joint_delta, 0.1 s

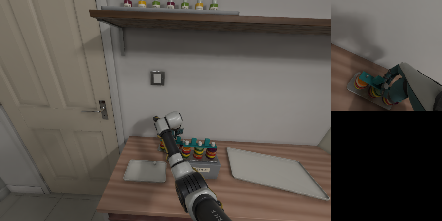R joints 53 17 61 -10 -81 36, 645 -452 100, 0 0 -100, 68 -73 0, 15, tips 15 30 125, 24 58 125, 6 62 126, -10 42 59, -22 41 53. Torso joints 292. Base. Camera 112 -52 622, 76 -48 -45, -52 -86 4

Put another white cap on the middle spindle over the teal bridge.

R516501511502476488514t500495500i500509500m500506500r500499504l501499503 B500500500
